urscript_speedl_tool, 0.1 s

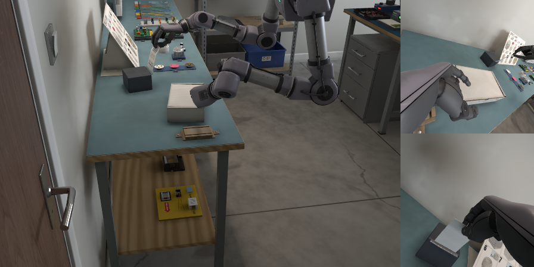R -190 588 1782, -56 80 -22, -74 -60 -30, 0, tips 15 43 123, 21 55 124, 5 56 124, -12 41 57, -28 39 52. L 19 650 1407, 17 50 85, 96 -26 -4, 32, tips 15 -14 124, 23 -79 126, 5 -44 74, -11 -40 66, -27 -38 59. Base. Camera 771, 0 51 86, 100 0 0

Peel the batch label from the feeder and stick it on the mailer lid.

speedl(in_tool([0.161, 0.125, 0.017, 0.18, 0.46, -0.52]), a=5) # right
rq_move(255) # right
set_thumb([0.000, 0.000, 0.000]) # right
set_index([0.000, 0.000, 0.000]) # right
set_middle([0.000, 0.000, 0.000]) # right
set_ring([0.000, 0.000, 0.000]) # right
set_little([-0.003, 0.010, -0.009]) # right
speedl(in_tool([0.000, 0.000, 0.000, 0.00, 0.00, 0.00]), a=5) # left
rq_move(170) # left
set_thumb([0.000, 0.000, 0.000]) # left
set_index([0.000, 0.000, 0.000]) # left
set_middle([0.000, 0.000, 0.000]) # left
set_ring([0.000, 0.000, 0.000]) # left
set_little([0.000, 0.000, 0.000]) # left
set_base([0.000, 0.000, 0.00])
